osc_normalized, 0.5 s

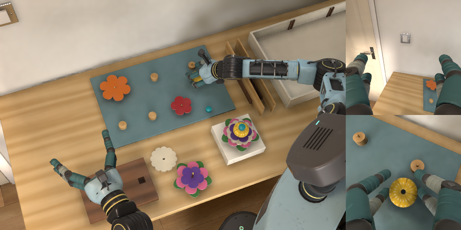R 568 -340 41, 63 -7 -78, -11 -99 0, 37, tips 19 -28 131, 19 26 131, -19 32 132, -19 -32 132. L 538 245 473, 93 -37 -7, -37 -93 -1, 112, tips 19 66 131, 19 -66 131, -19 -66 131, -19 66 131. Base. Camera 150 486 1476, 24 -39 -89, -82 -56 3

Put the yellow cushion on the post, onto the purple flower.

[-0.003, 0.003, 0.092, -0.001, 0.003, 0.014, 0.28, 0.000, 0.000, 0.000, 0.000, 0.000, 0.000, 0.000, -0.031, -0.010, 0.000, 0.031, -0.012, 0.000, 0.000, 0.000, 0.000, 0.000, 0.000, -1.00, 0.000, 0.000, 0.000, 0.000, 0.000, 0.000, 0.000, 0.000, 0.000, 0.000, 0.000, 0.000, 0.000, 0.000, 0.000]
